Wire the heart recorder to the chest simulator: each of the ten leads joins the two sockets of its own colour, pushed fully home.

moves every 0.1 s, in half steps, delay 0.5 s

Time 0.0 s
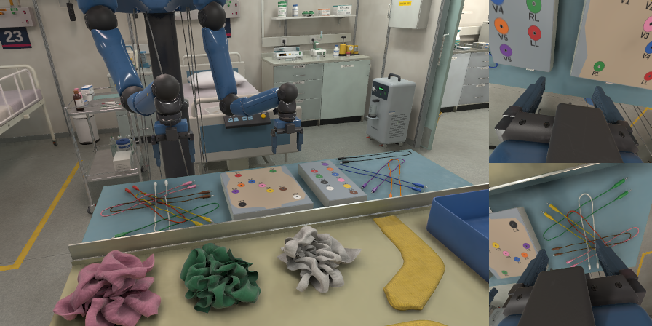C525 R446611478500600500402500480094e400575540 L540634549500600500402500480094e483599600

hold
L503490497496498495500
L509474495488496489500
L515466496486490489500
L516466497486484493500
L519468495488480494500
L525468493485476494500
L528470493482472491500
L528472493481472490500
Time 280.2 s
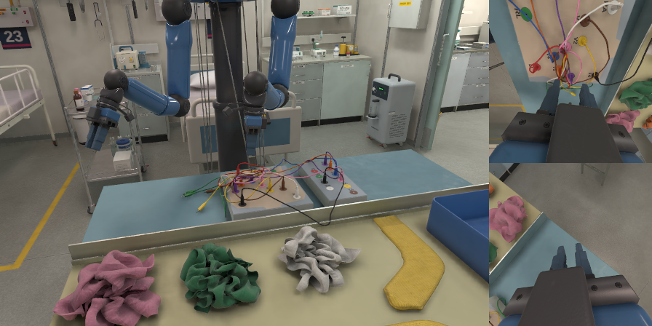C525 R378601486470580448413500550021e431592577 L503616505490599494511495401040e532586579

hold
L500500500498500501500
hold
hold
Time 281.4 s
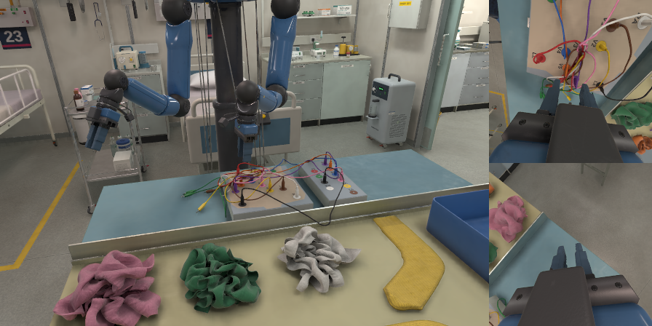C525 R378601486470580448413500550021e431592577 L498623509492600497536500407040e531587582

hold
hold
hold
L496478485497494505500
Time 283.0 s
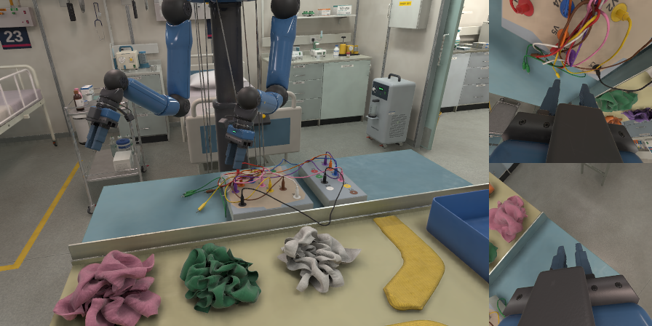C525 R378601486470580448413500550021e431592577 L488627495472593475560497420040e532587583

hold
hold
hold
L481502502
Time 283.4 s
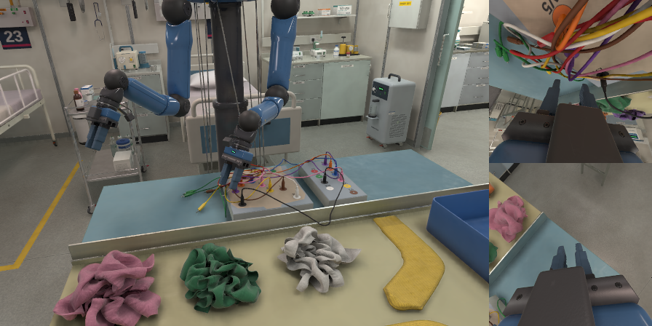C525 R378601486470580448413500550021e431592577 L482641489464584460573499432040e533589586

L463502505
L458504506
L458506506
L458508506
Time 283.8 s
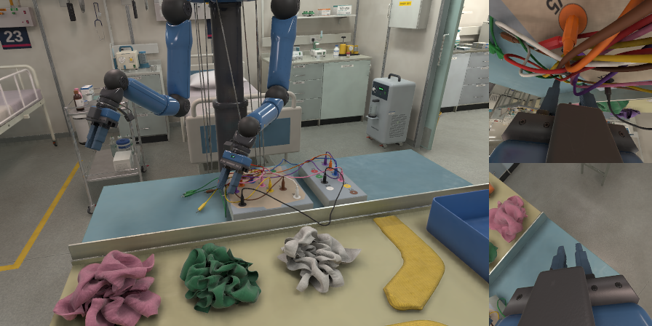C525 R378601486470580448413500550021e431592577 L481644488462581455576500435040e533589588

L458508506
L459512507
L464512506
L480508504
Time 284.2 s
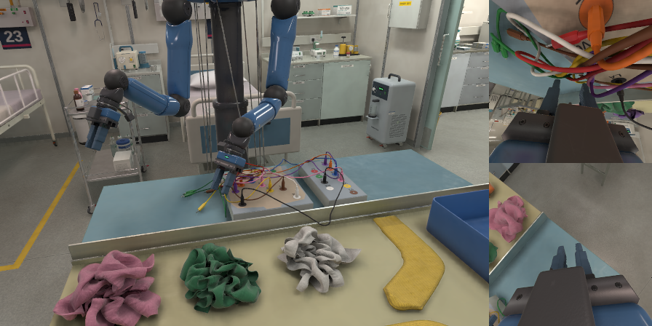C525 R378601486470580448413500550021e431592577 L476644489462581456576500435040e531589587

hold
L500498500
hold
L500500500500500500485
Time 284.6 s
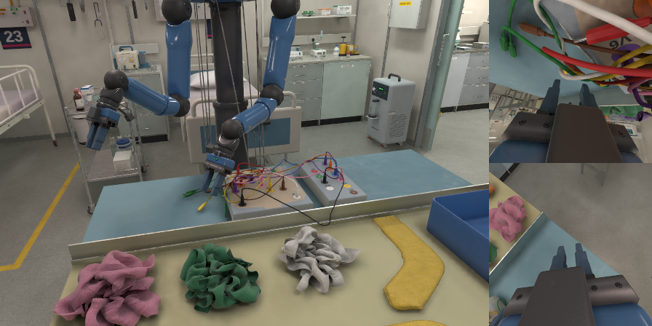C525 R378601486470580448413500550021e431592577 L465647490462581455576500435040e527587585

L497504497
L494506492
L490510488
L489516486502500499500
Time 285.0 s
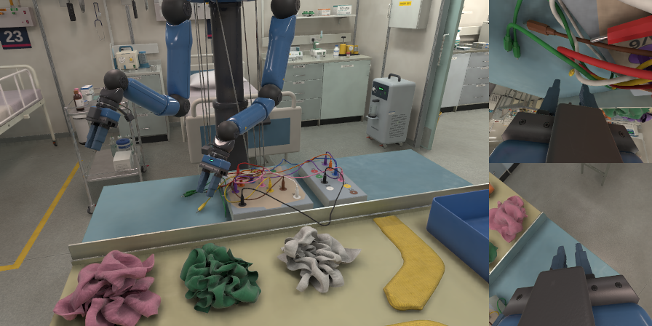C525 R378601486470580448413500550021e431592577 L463648491462581456576500435040e526587584

L489520486
L491524489
L495526494502502499500
L499526498
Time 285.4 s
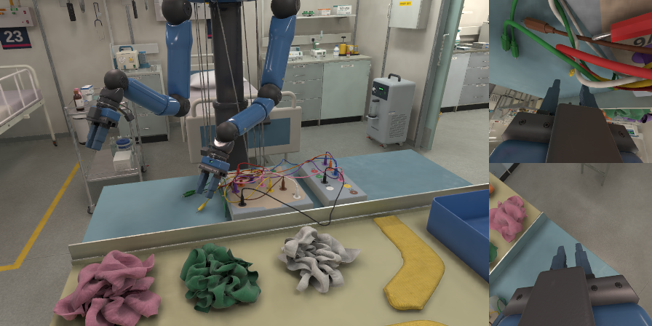C525 R378601486470580448413500550021e431592577 L462649490462581456576500435034e525586583

L500520500
L501514502
L500506500
hold
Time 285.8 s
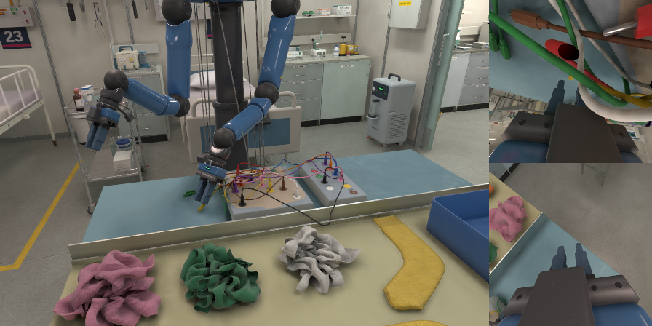C525 R378601486470580448413500550021e431592577 L459654487463582456576500435025e522584578

hold
L500500500500500500475
hold
hold
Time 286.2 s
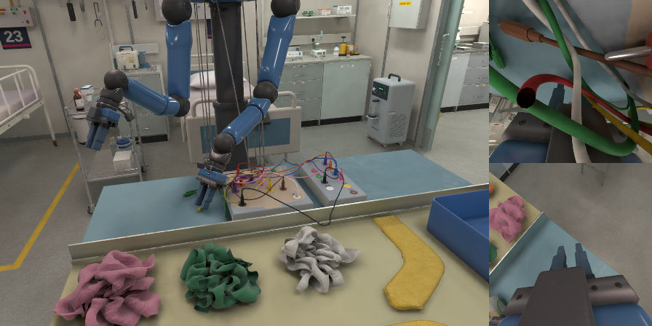C525 R378601486470580448413500550021e431592577 L459658487463582457576500435025e521582576

hold
hold
hold
hold
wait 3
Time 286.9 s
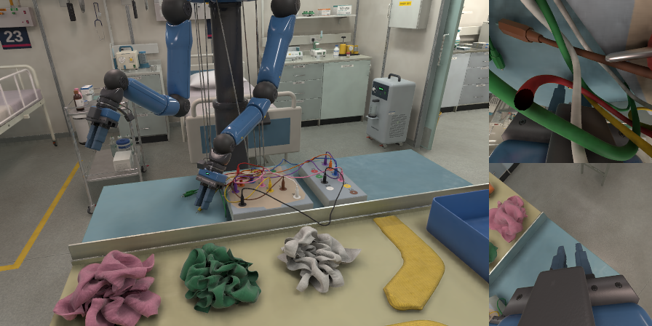C525 R378601486470580448413500550021e431592577 L459658486463582457576500435015e520582575

L503482500500500497500
L507462502499500493500
L517446502501502486500
L531436500505504481500
L547426498505504478500
L563424498505504478500
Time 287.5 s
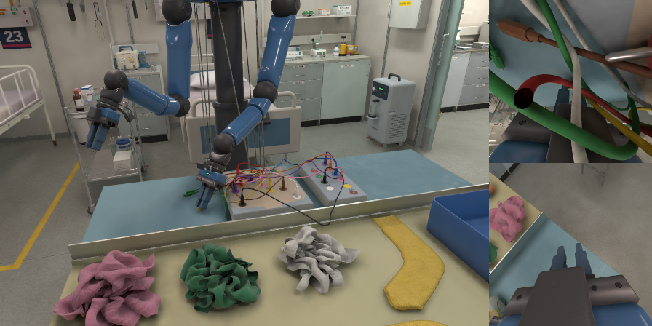C525 R378601486470580448413500550021e431592577 L459658486463582457576500435010e520582575

L574426499508502478500
L580432500508502478500
L587438499508502478500
L591442501511502478500
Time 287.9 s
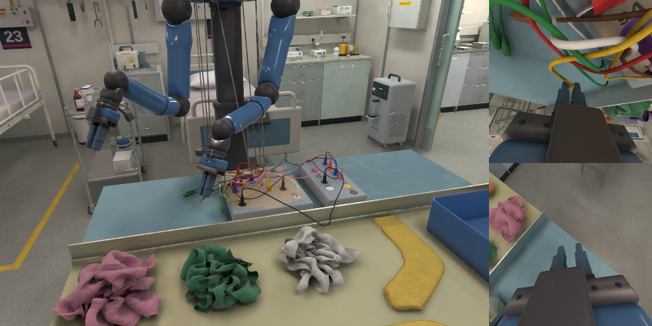C525 R378601486470580448413500550021e431592577 L463647487470586459574494433010e522584578

L595448502511502478500
L598454503511502478500
L602460505514502479500
L603464506515502480500
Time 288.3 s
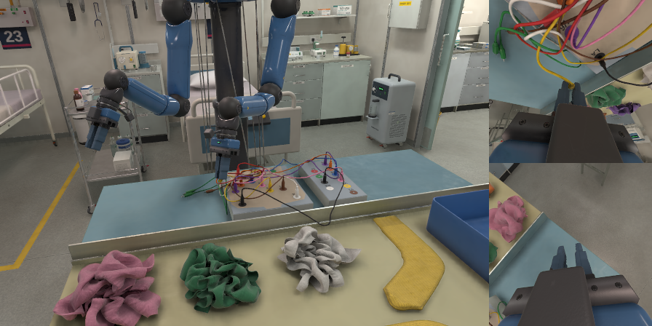C525 R378601486470580448413500550021e431592577 L481629486486592464571484431010e525584578

L606470509513502481500
L606474509513500481500
L607480511515500480500
L608484512513500481500
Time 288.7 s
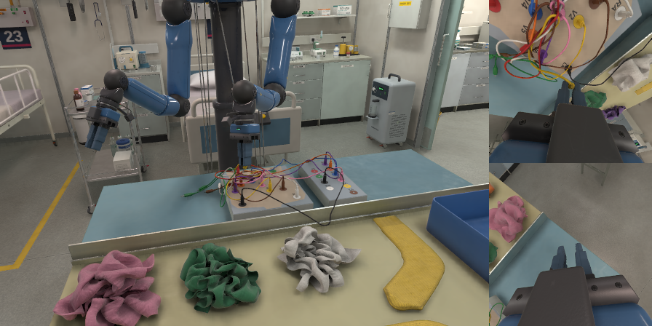C525 R378601486470580448413500550021e431592577 L502618487500596471567479429010e529584576

L605490512509500482500
L607496514506502482500
L608500515507502484500
L599504517510500484500
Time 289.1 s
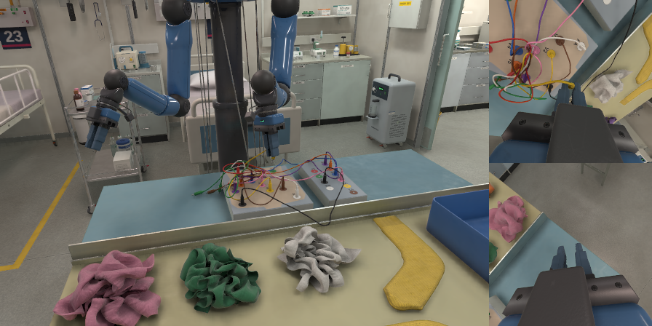C525 R378601486470580448413500550021e431592577 L525612489513597482563477426010e534584573

L560504510
L520502502502500496500
hold
L497498500
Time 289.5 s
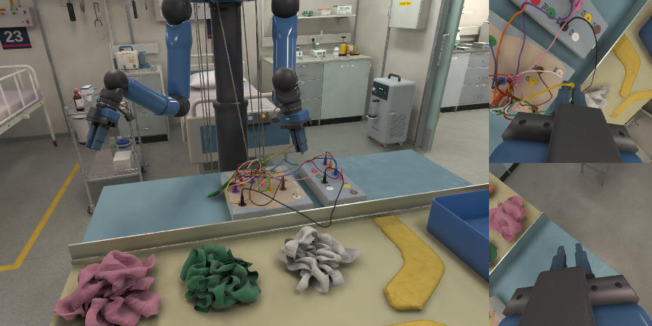C525 R378601486470580448413500550021e431592577 L546610492525596487560475424010e539584573

hold
hold
hold
L535522508515496496500
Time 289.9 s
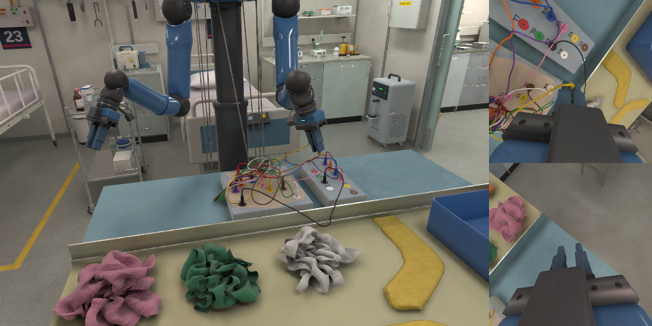C525 R378601486470580448413500550021e431592577 L560611494532595492558474423010e543584573

L565544517526492491500
L568554520528492490500
L554550515526494491500
L530530512516496495500
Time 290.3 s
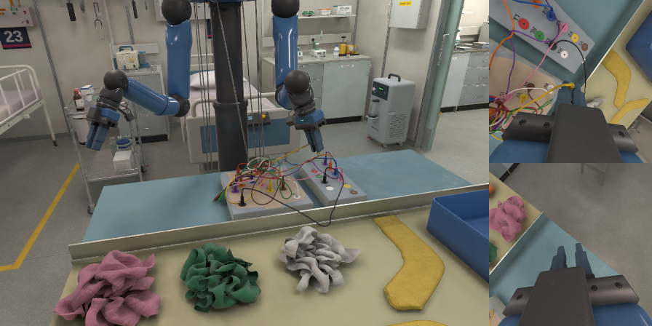C525 R378601486470580448413500550021e431592577 L560611494532594492558474423010e542584573

hold
hold
L498498501500500500500
hold
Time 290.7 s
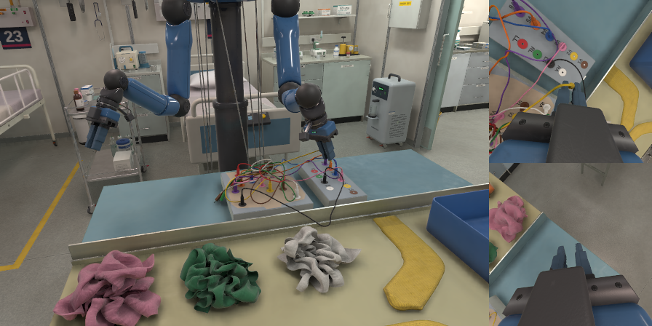C525 R378601486470580448413500550021e431592578 L572621497537592511561485422010e545582570

hold
hold
hold
L536520512512496496500
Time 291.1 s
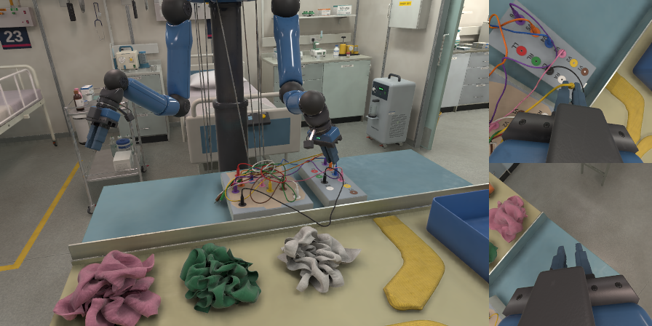C525 R378601486470580448413500550021e431592577 L574623498538591515562487422010e546581568

L569538521524494491500
L577542522528492490500
L566538518525494493500
L534536511516496495500
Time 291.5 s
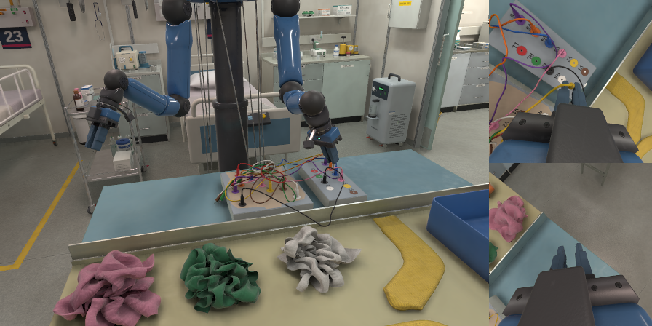C525 R378601486470580448413500550021e431592578 L574623498538591516562487422010e546581568

L504534502
L492534499502500499500
L494534502
L498520501
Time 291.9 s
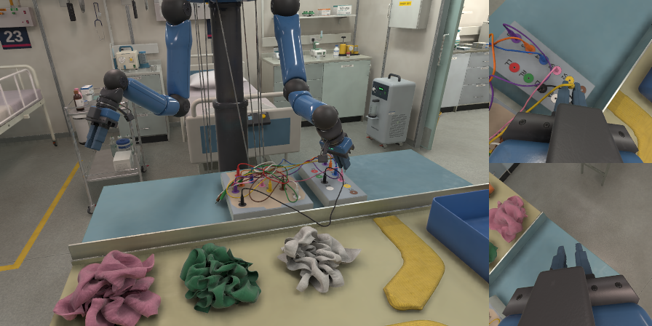C525 R378601486470580448413500550021e431592577 L587631502542584533565497424010e550578563

hold
L502502499
hold
L500498500
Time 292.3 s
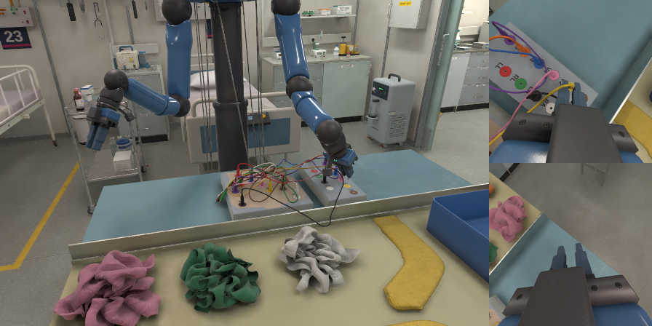C525 R378601486470580448413500550021e431592577 L589639503543581538566500425010e552574558

L498498501
L498506501
L501514502
L501516502
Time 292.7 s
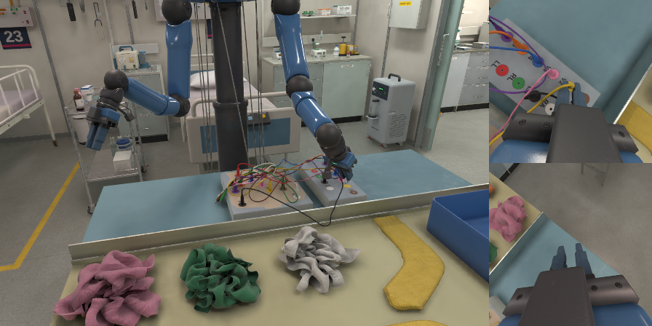C525 R378601486470580448413500550021e431592578 L589641503543582538566500425010e552574557

L500514500
L500514500
L500512500
L500508500
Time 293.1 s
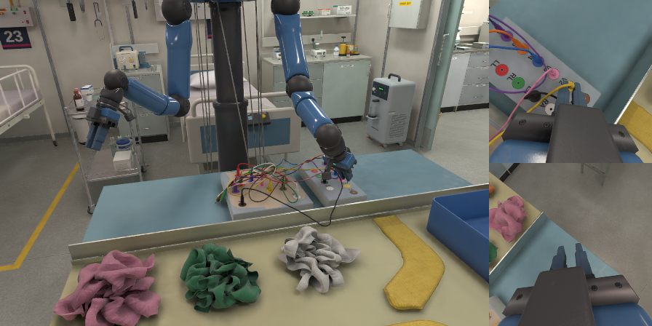C525 R378601486470580448413500550021e431592577 L589642503543582538566500425010e552574557

hold
hold
hold
L501510502500500503500
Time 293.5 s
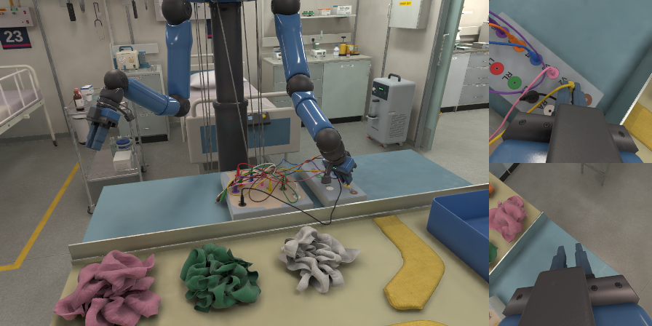C525 R378601486470580448413500550021e431592577 L589645503543582538566500425010e552573556

L500516503
L500516503500500503500
L500518503
L498518504
L498516504499500506500
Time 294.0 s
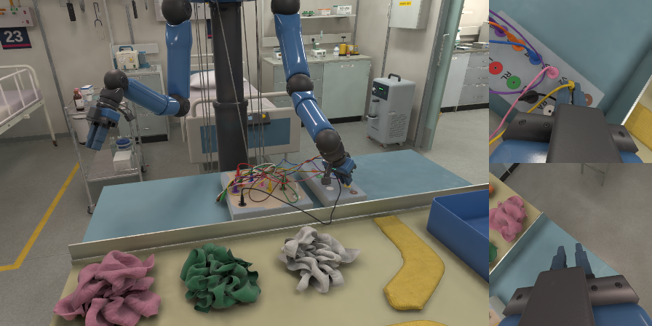C525 R378601486470580448413500550021e431592578 L589646503543582538566500425010e552572555

hold
L498514504500500503500
hold
hold
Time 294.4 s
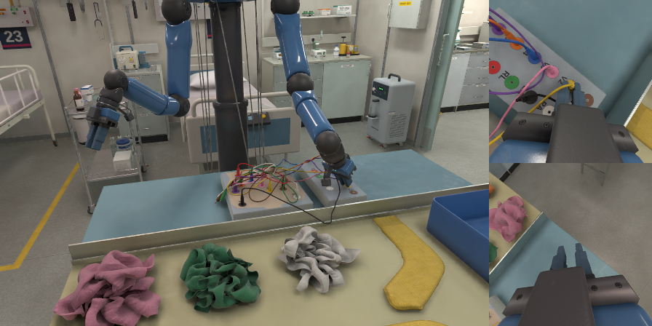C525 R378601486470580448413500550021e431592578 L589648503543582538566500425010e552571554

L499518506
L499522506499500506500
hold
hold
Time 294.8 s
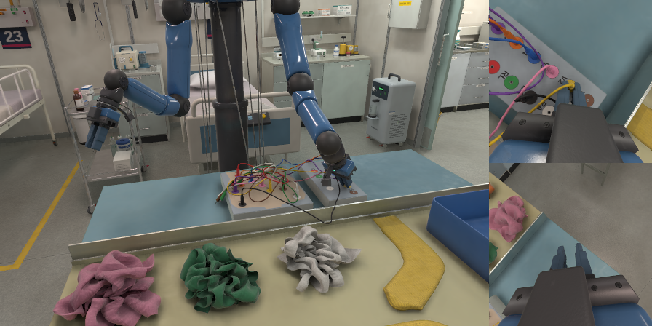C525 R378601486470580448413500550021e431592578 L589648503543582538566500425010e553571554

hold
L498514504500500503500
L500506503
L498500501501500502500
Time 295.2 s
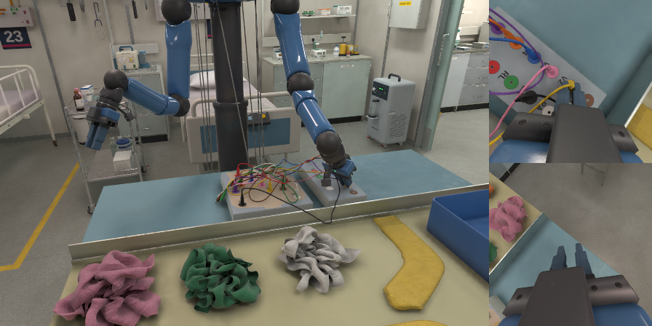C525 R378601486470580448413500550021e431592578 L589648503543582538566500425010e553571554

L498496501500500500500
L498494501
hold
hold
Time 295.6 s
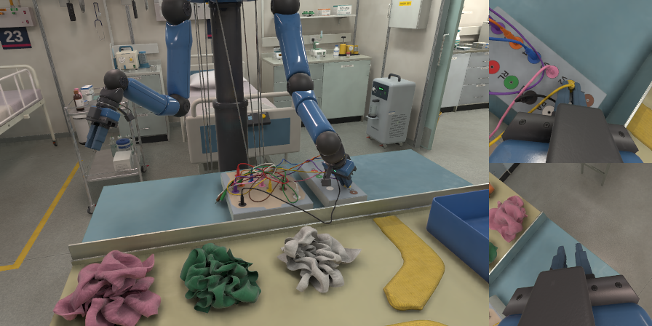C525 R378601486470580448413500550021e431592578 L589648503543582538566500425010e553571554

L500496500502500499511
hold
L500498500
L497496500
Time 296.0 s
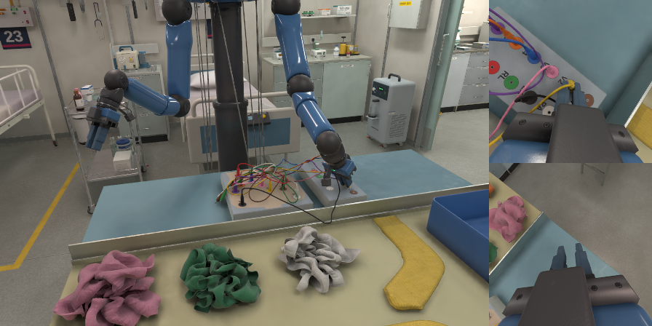C525 R378601486470580448413500550021e431592577 L589648503542582537566500425010e552573555

L489494493
L481492487
L483476485500502503500
L485456491497504505500
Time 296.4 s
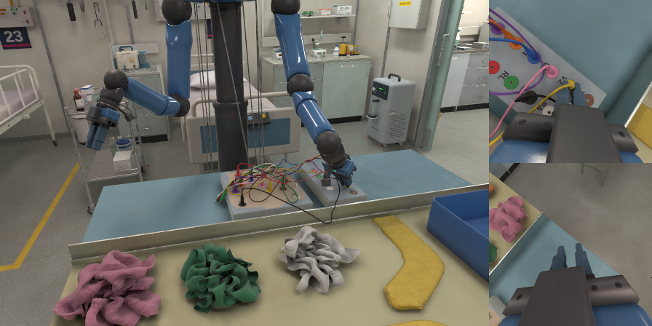C525 R378601486470580448413500550021e431592577 L589648503543582538566500425010e552572555

L479440494495510509500
L471432496494514512519
L457432494490516513500
L444438491486520514500
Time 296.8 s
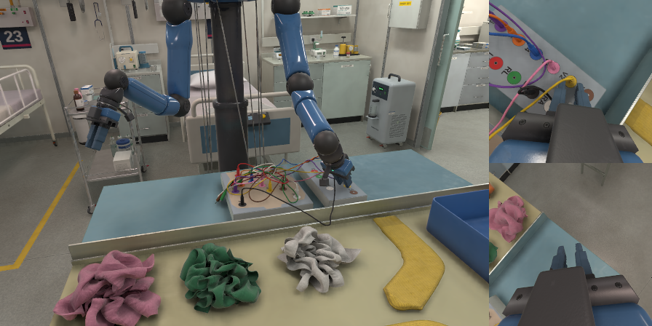C525 R378601486470580448413500550021e431592577 L586646501543582538566500425021e551571553

L438448491482522512500
L431458492478522511500
L424464492478522511500
L420470493480520514500
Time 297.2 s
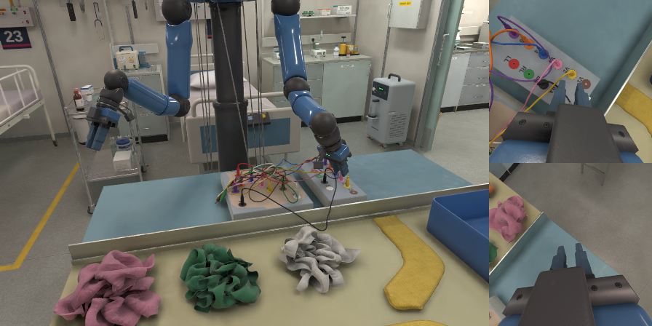C525 R378601486470580448413500550021e431592577 L582634499540586532561501420021e550576559

L415476494484518515500
L411482495487518516500
L411488498490516516500
L409490499493516516500
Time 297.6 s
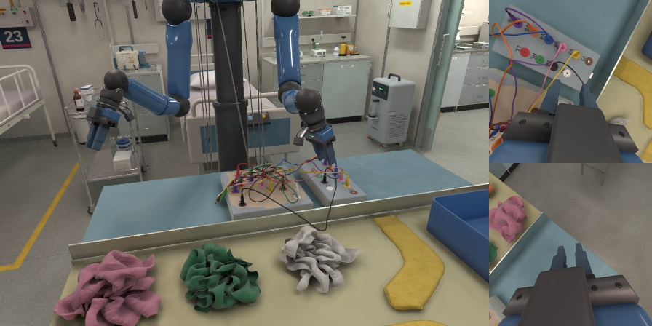C525 R378601486470580448413500550021e431592577 L569622497535593513547494412040e545582568

L409492499495514517500
L408496501498514517500
L409500502503514516500
L410504504505514516500
